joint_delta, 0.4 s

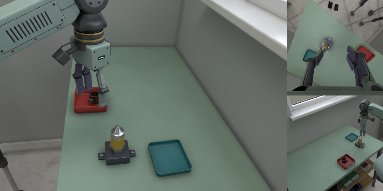R joints 77 116 -64 96 -60 110 171, 631 -159 219, 0 0 -100, -64 76 0, 69. Torso joints 587. Camera 694 -641 573, 11 80 -59, 99 -8 8

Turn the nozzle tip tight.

done
